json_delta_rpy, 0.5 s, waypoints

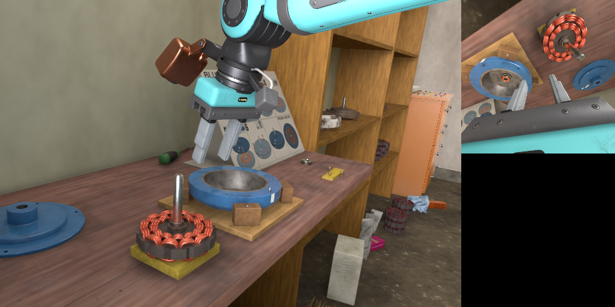R 514 -109 144, 30 -3 -95, 22 97 4, 45. Camera 182 353 297, 52 -81 -26, -83 -55 7

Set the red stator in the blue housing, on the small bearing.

{"arm": {"position": {"x": -26.9, "y": 87.5, "z": 25.4}, "rotation": {"roll": -2.7, "pitch": -0.1, "yaw": 9.5}}}
